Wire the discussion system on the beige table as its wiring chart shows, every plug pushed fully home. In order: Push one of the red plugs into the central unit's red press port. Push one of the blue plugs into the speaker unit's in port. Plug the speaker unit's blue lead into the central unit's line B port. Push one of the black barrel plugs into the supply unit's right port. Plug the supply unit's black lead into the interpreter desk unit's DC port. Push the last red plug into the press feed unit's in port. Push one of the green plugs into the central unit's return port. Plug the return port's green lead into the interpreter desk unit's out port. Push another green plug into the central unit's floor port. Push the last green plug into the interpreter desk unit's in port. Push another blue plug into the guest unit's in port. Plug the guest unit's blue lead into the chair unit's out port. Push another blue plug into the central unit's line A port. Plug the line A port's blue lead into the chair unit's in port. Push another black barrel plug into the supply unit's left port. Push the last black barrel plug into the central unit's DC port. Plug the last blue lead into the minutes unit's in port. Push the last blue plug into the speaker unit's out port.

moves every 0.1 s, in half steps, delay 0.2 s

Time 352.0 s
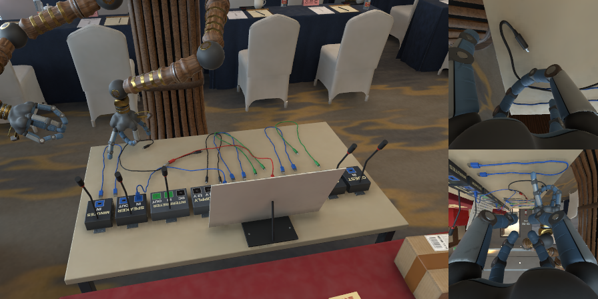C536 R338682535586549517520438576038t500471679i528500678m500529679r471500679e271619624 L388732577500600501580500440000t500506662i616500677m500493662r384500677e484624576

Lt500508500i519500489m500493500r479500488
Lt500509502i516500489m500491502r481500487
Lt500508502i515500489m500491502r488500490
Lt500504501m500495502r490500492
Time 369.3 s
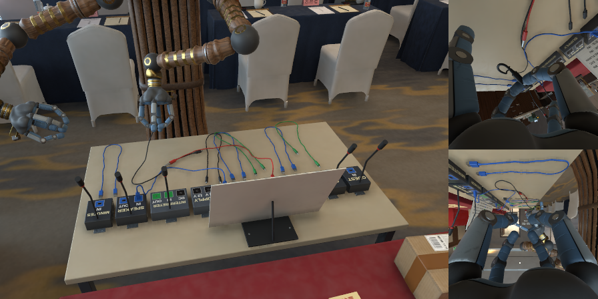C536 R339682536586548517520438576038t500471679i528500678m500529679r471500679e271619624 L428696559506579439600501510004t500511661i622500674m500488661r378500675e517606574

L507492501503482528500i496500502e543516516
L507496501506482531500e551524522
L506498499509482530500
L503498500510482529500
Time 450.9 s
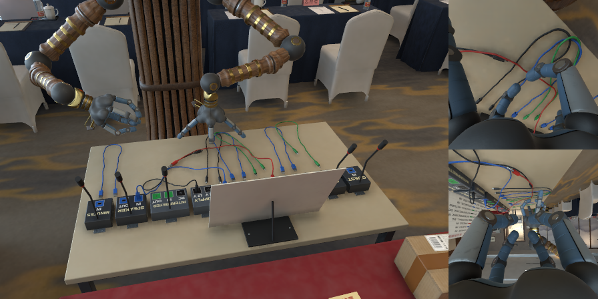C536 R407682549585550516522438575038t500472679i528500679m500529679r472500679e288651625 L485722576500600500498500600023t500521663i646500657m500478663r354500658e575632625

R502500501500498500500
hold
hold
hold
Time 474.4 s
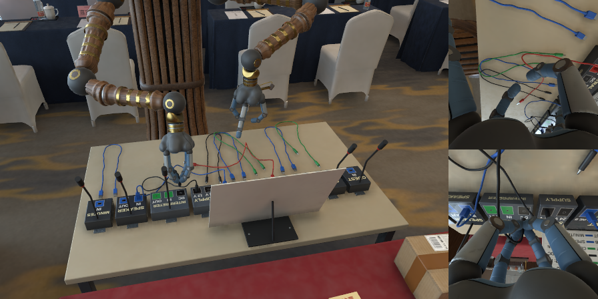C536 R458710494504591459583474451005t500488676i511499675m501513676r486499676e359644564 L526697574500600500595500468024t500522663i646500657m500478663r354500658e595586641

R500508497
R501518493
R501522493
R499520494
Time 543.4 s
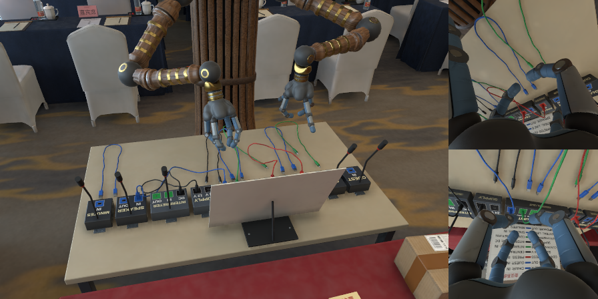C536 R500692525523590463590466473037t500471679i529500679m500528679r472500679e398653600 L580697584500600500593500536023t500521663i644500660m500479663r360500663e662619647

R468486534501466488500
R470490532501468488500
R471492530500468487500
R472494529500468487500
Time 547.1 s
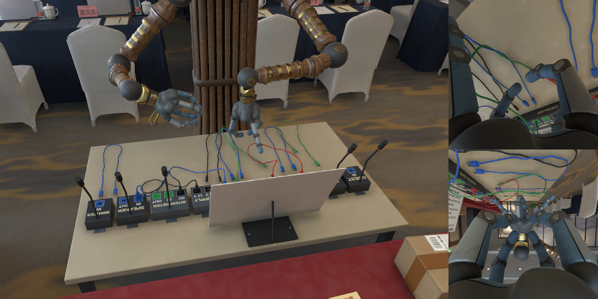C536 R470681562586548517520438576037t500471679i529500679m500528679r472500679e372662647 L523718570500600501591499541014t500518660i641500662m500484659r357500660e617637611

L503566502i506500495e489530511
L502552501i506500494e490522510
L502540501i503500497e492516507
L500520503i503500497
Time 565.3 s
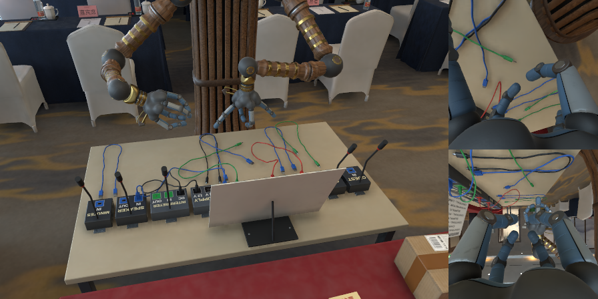C536 R458682560585550517521438575038t500471678i529500679m500529679r471500679e367657647 L524713594500600500467500594023t500521663i646500657m500479663r354500658e622654628

L495530491500494500500
R502498504 L485560480500488500500
L482570478500486500500e472524503
L483566476499486502500e475520503
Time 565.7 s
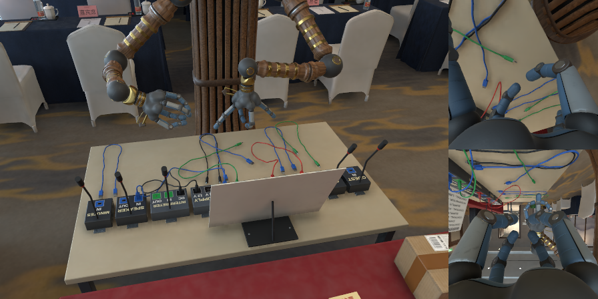C536 R459681560586548517520438576038t500471678i529500679m500529679r471500679e368658648 L523717592500600500464500593023t500521663i646500657m500479663r354500658e619657629

L488560480499488502500
L490552487497490500500
L493542492497494500500
L497532495
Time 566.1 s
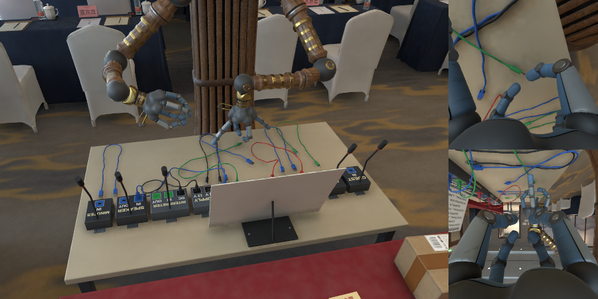C536 R458681560586548517520438576038t500471678i529500679m500529679r471500679e368658648 L520730588500600501456499590023t500521663i646500657m500479663r354500658e615660629

L498518499
hold
Lt500501500
Lt500498500m500503500
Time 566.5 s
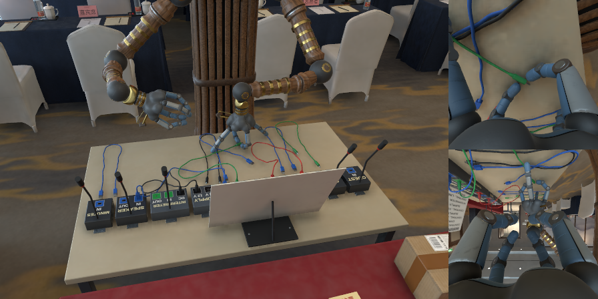C536 R459681560586548517520438576038t500471678i529500679m500529679r471500679e368658648 L519738586501600500453500588022t500521663i646500657m500479663r354500658e613663631

Lt500495500m500505500
hold
Lt500495500m500505500
Lt500496500m500505500
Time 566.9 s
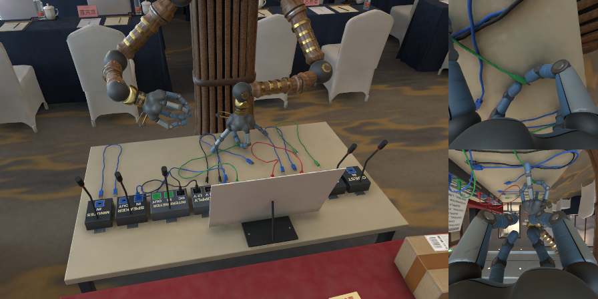C536 R459681560586548517520438576038t500471678i529500679m500529679r471500679e368658648 L519738586500600500453500588014t500517662i646500657m500483663r354500658e613663631

Lt500496500m500505500
Lt500498498m500504497
Lt500492493i498500502m500513489r506500505
Lt500486488i495500504m500521481r508500506
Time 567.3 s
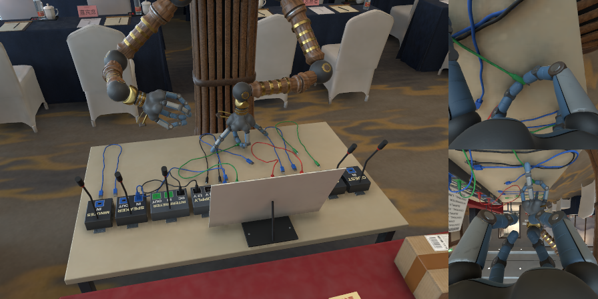C536 R459681560586548517520438576038t500471678i529500679m500529679r471500679e368658648 L519737586500600500453500588008t500513663i646500657m500486663r354500658e613663631

Lt500485487i492500506m499523480r508500506
L502496501t500485488i492500506r508500506
L502484501i492500506m499522482r508500506
L502470501i492500505m499522481r508500505e504488488
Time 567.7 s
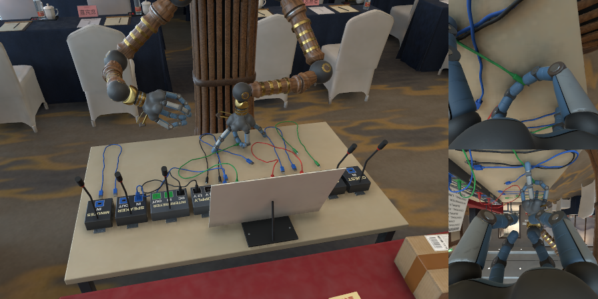C536 R459681560586548517520438576038t500471678i529500679m500529679r471500679e368658648 L519738586500600500453500588004t500512661i639500663m501488660r362500664e613663631

L501460498499502504500t500485488i492500505r508500505
L501454493498504509500i493500504m499523481r508500505
L499446489496508518500i495500503r508500505
L500442487495512526500i495500503r508500504e541488519
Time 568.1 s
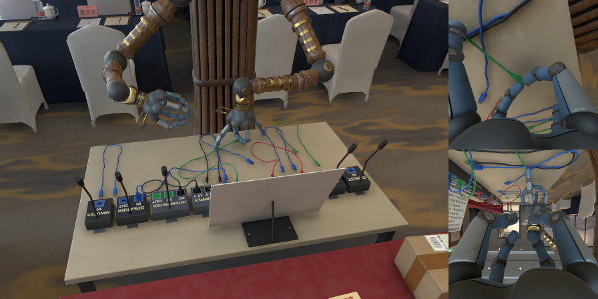C536 R459681560586548517520438576038t500471678i529500679m500529679r471500679e368658648 L519729585497600499455500589004t500512661i629500669m501488661r373500671e615661630

L501438483492514529500i496500503r509500504e545488523
R508500503500500497500 L499434482492514529500e541492525
R534504512501498488500e516518500 L499434482490514528500i496500503r504500502e535496527
R562508521505498481500 L499436482490512528500i494500503e533496529
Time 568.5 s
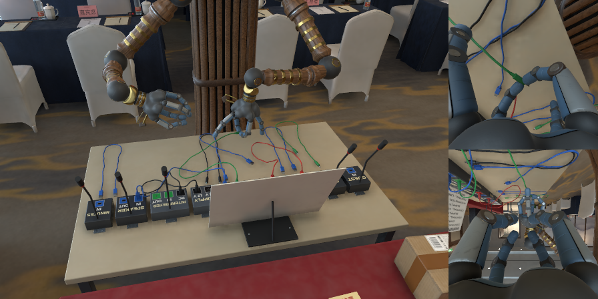C536 R459681560586547517520438576038t500471678i529500679m500529679r471500679e369659648 L517716581476597495465496593004t500512661i624500672m501488661r383500676e625659635

R575512524505500478500 L499436482489512530500i494500503e530498529
R577510522504502475500 L499434482488514529500i494500503
R578510524504500475500 L499434482488512529500
R577510522504500475500e558546513 L497440485489510527500
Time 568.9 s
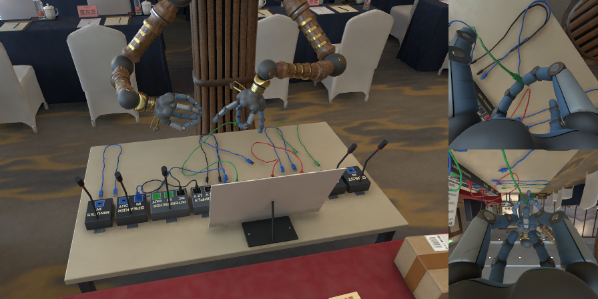C536 R474683564593532518508433574038t500471678i529500679m500529679r471500679e378669651 L516701576456589491475498597004t500512661i618500676m501488661r384500677e632658641

R577512522506500477500e557542515 L499464492492506517500
R571510523505500478500e556540513
R544506515503500487500 L500500500
hold
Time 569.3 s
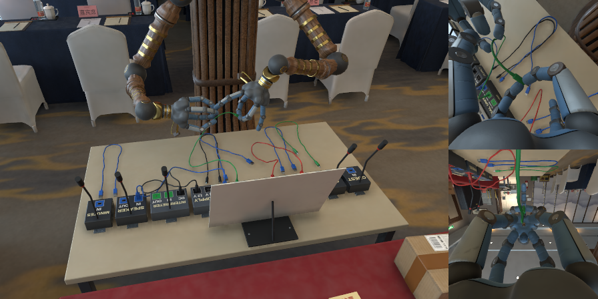C536 R489685568597516520497430571038t500471678i529500679m500529679r471500679e388676654 L515693574445582488480500598004t500512661i616500677m501488661r384500677e634658645

hold
hold
hold
hold
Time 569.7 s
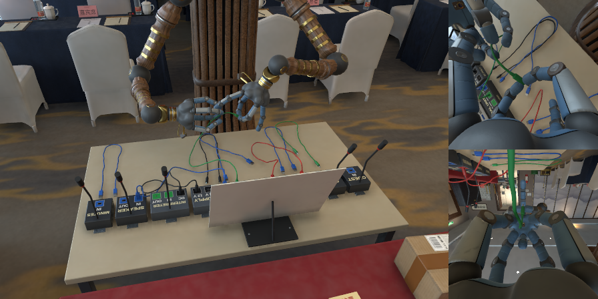C536 R493685569597512520494430571038t500471678i529500679m500529679r471500679e392679655 L515693574444582488480500598004t500512661i616500677m501488661r384500677e634659645

R523496506496498499500t500495501i505500500m500505500r495500500
R545492508494496498500 L500498503
R551494510496498499500t500496500
R545498510
R541502509e512506491
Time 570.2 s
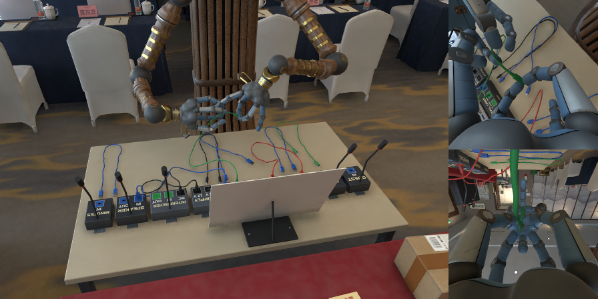C536 R499685570597512521492432572046t500467679i533500679m500533679r467500679e395681653 L515693574445582488480500598004t500512661i616500677m501488661r384500677e634659645

R538504510t500503500i497500500m500497500r503500500
R527506508t500503499i495500498m500495498r505500498
R515506507t500512495i482500492m500482492r518500492
R509506505t500503500i497500500m500497500r503500500
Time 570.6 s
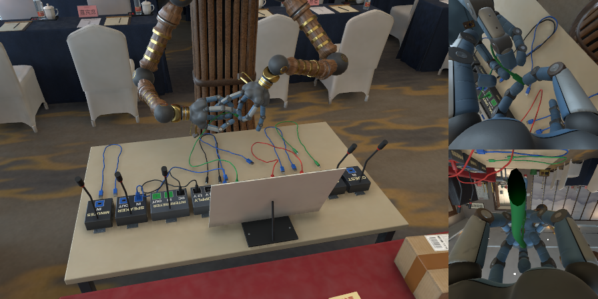C536 R507685571597512521493432573047t500467679i533500679m500533679r467500679e397682653 L515693574445582488480500598004t500512661i616500677m501488661r384500677e634659645

R508506503t500506498i492500497m500492497r508500497
R509506505t500496503i506500504m500506504r494500504
R509506505t500502499i496500499m500496499r504500499
R506504502t500497502i506500503m500506503r494500503
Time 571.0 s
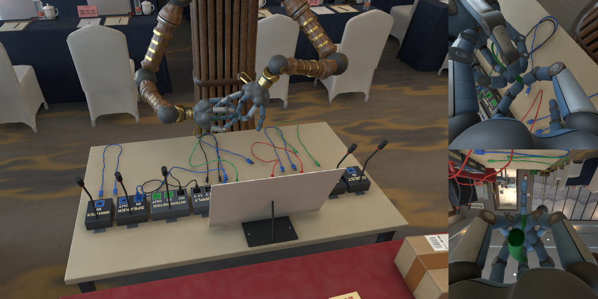C536 R510687572597512521493432573030t500474677i524500676m500524676r476500676e399683653 L515693574444582488480500598004t500512661i616500677m501488661r384500677e634659645

hold
hold
R500498503t500502501i499500501m500499501r501500501
Rt500508500i492500500m500492500r508500500
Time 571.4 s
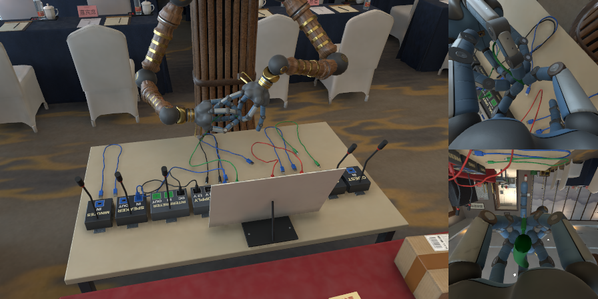C536 R511688572597512521493432573036t500472679i527500678m500527678r473500678e400684653 L515693574444582488480500598004t500512661i616500677m501488661r384500677e634659645

Rt500512500i488500500m500488500r512500500
Rt500513500i487500500m500487500r513500500
Rt500504498i493500497m500494497r506500497
Rt500514492i478500488m500480489r520500489
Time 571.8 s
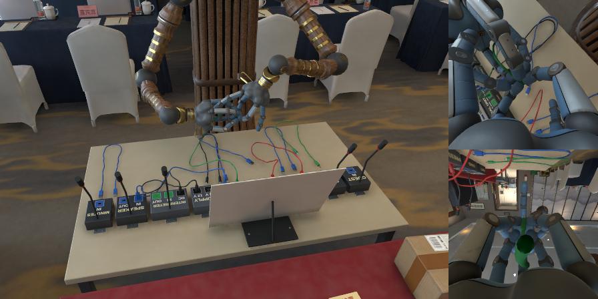C536 R511688572597512521493432573019t500481679i522500680m500520679r480500679e400684653 L515693574444582488480500598004t500511661i616500677m501488661r384500677e634659645

Rt500521486i466500477m500470479r530500479
Rt500525484i462500473m500466476r534501476
Rt500526483i460500471m498467475r532502476
Rt500527481i458499468m498466473r533503474 Lm500524478
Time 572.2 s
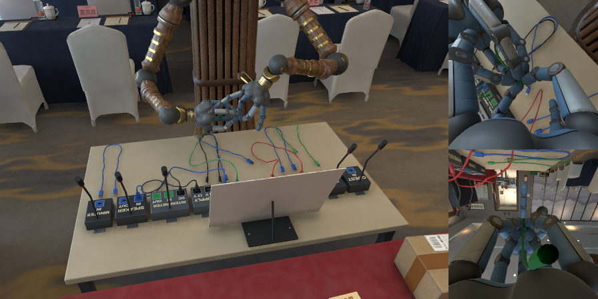C536 R511688572597512521493432573007t500485678i518500679m501512677r488498676e400683653 L515692574445582488480500598004t500511661i616500677m500488661r384500677e634659645

Rt500526482i460499469m497467474r532503475
Rt500525483i461498471m497468476r531503477
Ri462498472r530503478
Rt500524484i463498473m497469477
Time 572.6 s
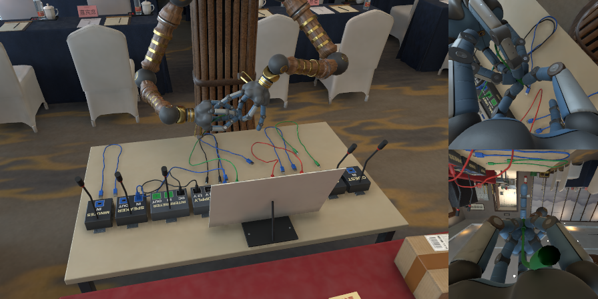C536 R511688572597513521494432573006t500486678i517501679m502512676r489498676e399683653 L515692574445583489480500598004t500511661i616500677m500488662r384500677e634658644

R502500504m497470478r529503479 Lm500525477
R501502506
hold
Ri464497474r529504479 Lt500488491m500520483
Rm497471479 Lt500496497m500507495
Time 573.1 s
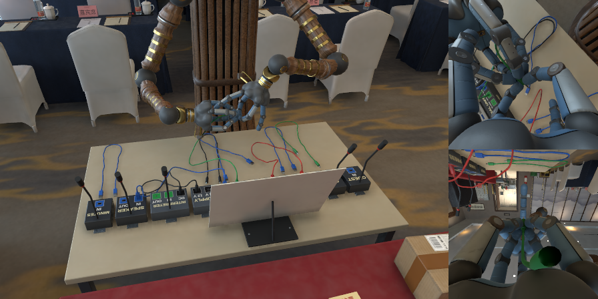C536 R511689573597513520493432573006t500486678i517501679m502512677r488498676e399683653 L515693574445583489480500598004t500511661i616500677m500488662r384500677e634659644

Ri470499478 Lt500501500m500499500
Rt500523485i470499479
Lt500501499m500498500
Rm496471479 Lt500502499m500498500
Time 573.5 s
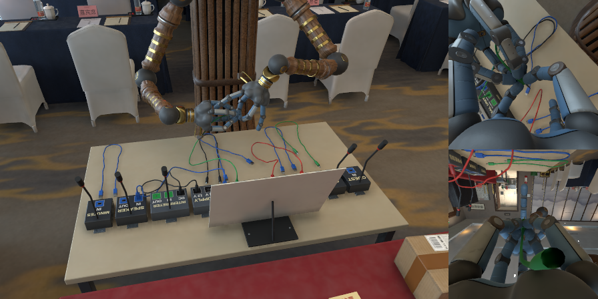C536 R511689573597512520493432573005t500487677i514499677m502512677r488498676e400684654 L515692574445583488480500598007t500513662i616500677m500487662r384500677e634659645

Rt500521486i471500480r528504479 Lt500503500m501496501
Rr528504480 Lm501496501
L500498503t500504501i502500499m501495501r498500499
Ri472499481 L509486507t500506501i515500492m501492502r485500492
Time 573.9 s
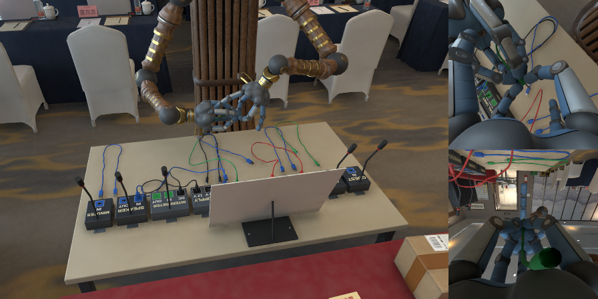C536 R511689573597512520493432573005t500487677i514499677m501512677r488498676e400684654 L515693574445582488480500598012t500516661i616500677m500485661r384500677e634659645

R500500503502500501500t500516490i479499487m495478486r521504486 L518472516i521500489m501491502r479500489
R500500503510506503500t500515491i481499489m495480487r519505488 L520466523t500502501i520500488m500496501r483500490
R499498504519514508500 L518470529i515500489m499500500r485500489
R501496506524518509500t500515491i481500489e480492522 L515472540t500500501i506500495r491500492e520490516
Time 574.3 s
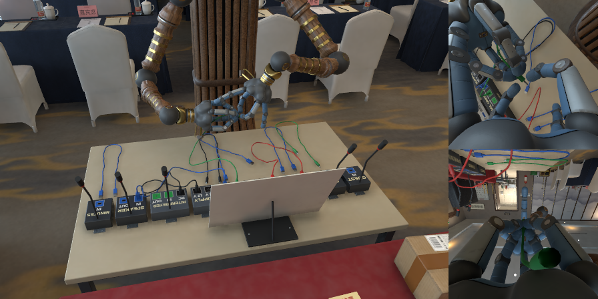C536 R511689573597512519495429570006t500487677i514499678m501512677r488498677e400684655 L518688576444582488480501598026t500522662i637500666m501476663r364500666e636658647

R499498504525518507500t500517489i479500486m495477484r522504485e465482516 L512474546i505500496r489500491e521492522
R499500504525518507500t500518488i476500484m495474482r525504483e451474507 L511476547i505500496m500501500r491500492e517496524
R499498504525518507500t500520487i474500483m495472480r527504481e445468502 L510480546502502501500i505500496r495500496e515498522
R499498504525518504500e444464499 L506486531i504500496r497500497
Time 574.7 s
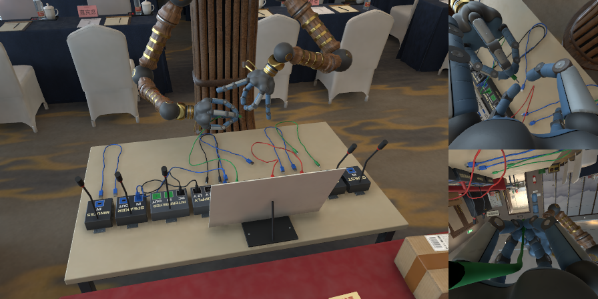C536 R511689573598515510507418557006t500487677i514499678m501513677r488499677e395682658 L521683584444582488480501598024t500522663i641500662m500478663r358500661e640657650

R499498504525518504500e444462497
R499498504525520504500t500519487i475499484m494473481e447458493 Lr499500499
R499498504525520504500e448456492 L500500500
R499498504524520501500t500518488i473500481m499473482r526501482e452456487
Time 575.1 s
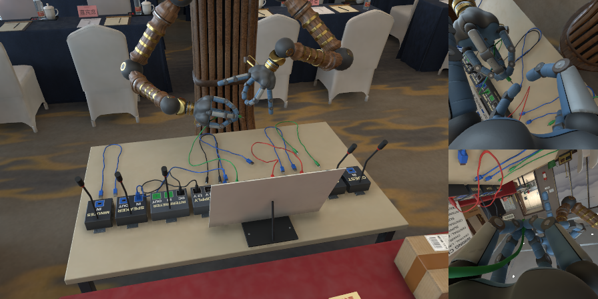C536 R511689573598519497518409536005t500488677i514500678m501513677r488499677e379671658 L522681589444582489480500598024t500522663i645500658m500478663r354500657e642657654

R499498504523518500500
R499498504513510500500
hold
Rt500516490i476500484m499477485r522502485
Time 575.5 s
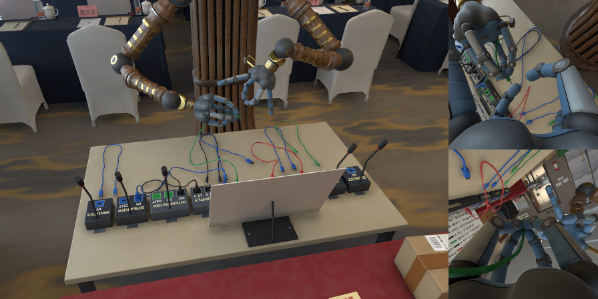C536 R511689573597520489522404519005t500487677i514500678m501513677r488498677e372665657 L522681589444582489480500598024t500522663i646500657m500478663r354500657e642657654

Rt500512493i481500488m499482489r517502489
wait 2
R466500476507506513500 L508504499493512492500
R434498448513510526500e439416439 L517508495486524486500
R422496438512510530500t500514491i479500486m499480487r520502487e436400429 L517510491485528483500
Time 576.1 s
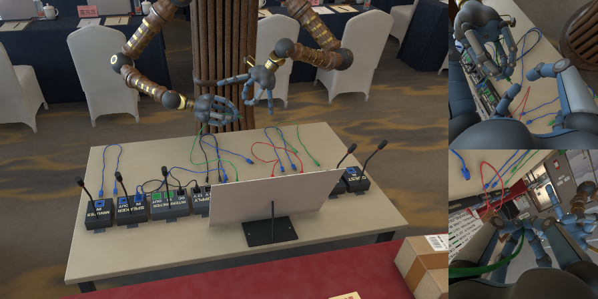C536 R511689573597520489522404519006t500487678i514500678m501513677r488498677e372665658 L522681589444582489480500598024t500522663i646500657m500478663r354500657e642657654

R423496439512510530500t500513492i481500488m499481489r518502489e446400432 L516510492485528483500
R423496439513510528500t500512493m499482490r517502490e456402437 L518510494487530484500
R425496441512512527500t500513492i480500487m499481488r518502488e464402439 L519510495488530483500
R425498441510514529500t500512493i482500489m499482489r517502490 L519510495488530483500
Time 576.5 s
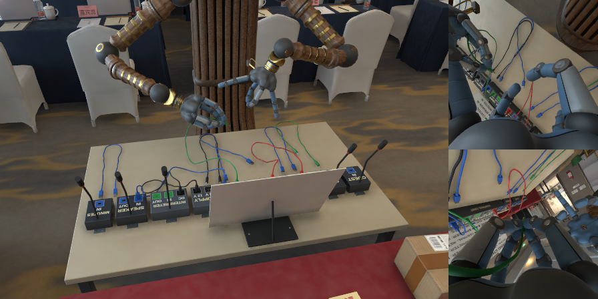C536 R492690558588544484545411505006t500487678i514500678m501513677r488498677e356639641 L526684587453588490504513599024t500522663i646500657m500478663r354500657e645647646

R425498441510514529500 L519508495490530484500
R426496439510514529500e488408444 L521508493490530484500
R426498439510514529500e495406442 L519510492490530484500
R426496439510516529500m499483490 L518510494491530485500
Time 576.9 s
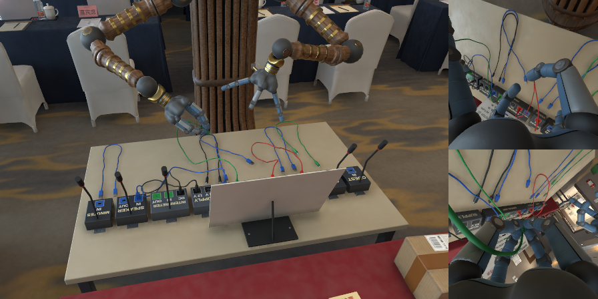C536 R477690546577561481561421494006t500487678i514499678m501513677r488498677e352624633 L530686585461592492527519594024t500522663i646500657m500478663r354500657e647641641

R426496439509516530500r516502490 L519510495491530485500
R426498439508516529500i481501488m499482489r518502489e514428447 L519510495493532487500
R426498439508516529500t500514491i478501486m499479487r520502487e518432448 L519510495494532485500
R430502440508518529500t500513492i481500488m499481488r518502489e525438446 L518510494494532485500
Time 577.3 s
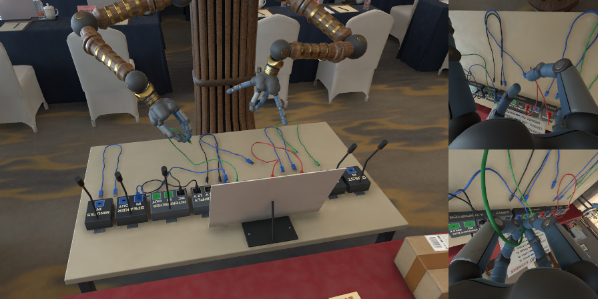C536 R457691530558579479576439479006t500487678i514499678m501513677r488498677e352601620 L535689583471596494553521582024t500522663i646500657m500478663r354500657e648632634

R437506438508518529500t500514491i479500486m499479487r520502487e533440439 L518508494494532485500
R450514435506518531500t500516490i476500484m499477485r523502485 L521510493497532485500
R463522430506518531500t500517489i475500483m499475483r524502484 L519510495498532486500
R480532425504518531500 L519508492497532488500
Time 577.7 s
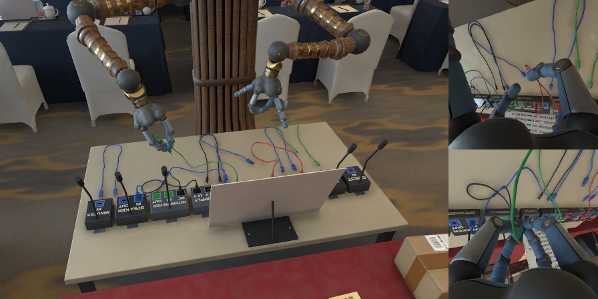C536 R441693516537590478583457464006t500487678i514500678m501513677r488498677e358589607 L539692581481598496574517564024t500522663i646500657m500478663r354500657e647625628

R493542425504520531500e586492407 L519510492498532486500e490466471
R498544432504520531500e591498411 L518510494498534486500e488464470
R500542439502516527500e588510424 L519510495498534486500
R503540454499510517500 L519510495500532487500
